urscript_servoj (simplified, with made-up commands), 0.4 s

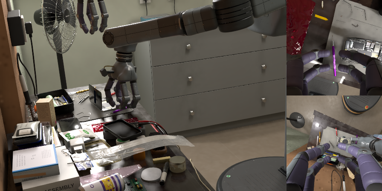R joints 97 32 -82 77 93 -102 -67, 741 -164 285, 0 0 -100, -40 92 0, 22, tips 22 -21 176, 22 20 176, -22 20 176, -22 -20 176. L joints 82 24 -96 70 -103 73 -23, 705 28 12, 18 3 -98, 31 -95 3, 21, tips 22 20 156, 22 -20 156, -22 -20 156, -22 20 156. Torso joints 558. Camera 992 1533 564, -23 -92 -32, -96 27 -8
right: servoj([1.6900, 0.5577, -1.4388, 1.3520, 1.6246, -1.7830, -1.1718])
right: rq_move(217)
right: set_thumb([0.022, -0.021, 0.176])
right: set_index([0.022, 0.020, 0.176])
right: set_middle([-0.022, 0.020, 0.176])
right: set_ring([-0.022, -0.020, 0.176])
left: servoj([1.4284, 0.4131, -1.6725, 1.2143, -1.7908, 1.2771, -0.3994])
left: rq_move(219)
left: set_thumb([0.022, 0.020, 0.156])
left: set_index([0.022, -0.020, 0.156])
left: set_middle([-0.022, -0.020, 0.156])
left: set_ring([-0.022, 0.020, 0.156])
set_torso([0.558])

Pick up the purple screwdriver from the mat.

right: servoj([1.6899, 0.5571, -1.4389, 1.3510, 1.6245, -1.7830, -1.1722])
right: set_thumb([0.022, -0.022, 0.176])
right: set_index([0.022, 0.021, 0.176])
right: set_middle([-0.022, 0.021, 0.176])
left: servoj([1.4238, 0.4097, -1.6737, 1.2076, -1.7925, 1.2718, -0.4014])
left: rq_move(220)
